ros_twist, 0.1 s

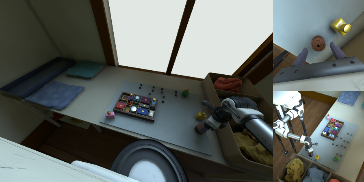R 557 -317 78, 0 1 -100, 79 -61 0, 76. Base. Camera 247 21 620, 65 18 -74, 26 -97 0

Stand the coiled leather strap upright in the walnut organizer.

twist: {linear: {x: -0.001, y: -0.001, z: -0.061}, angular: {x: 0.00, y: 0.00, z: 0.22}}
gripper: {position: 0.076}
cmd_vel: {linear: {x: 0.000, y: 0.000}, angular: {z: 0.00}}
